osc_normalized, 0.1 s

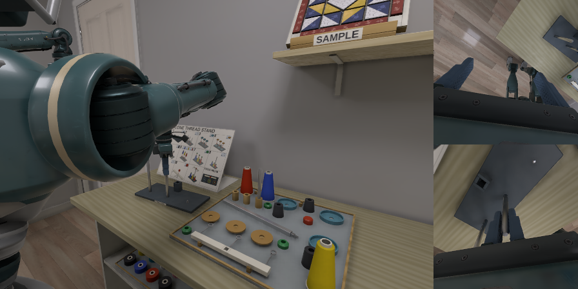R 525 -65 928, 0 0 -100, -84 -54 0, 12. L 494 308 1231, 0 0 -100, 0 -100 0, 110. Base. Camera -224 -430 1217, 96 20 -22, 20 -98 -1

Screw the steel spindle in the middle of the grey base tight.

[0.000, 0.004, 0.000, 0.000, 0.000, -0.330, 1.00, 0.000, 0.000, 0.000, 0.000, 0.000, 0.000, -1.00, 0.000, 0.000, 0.000]
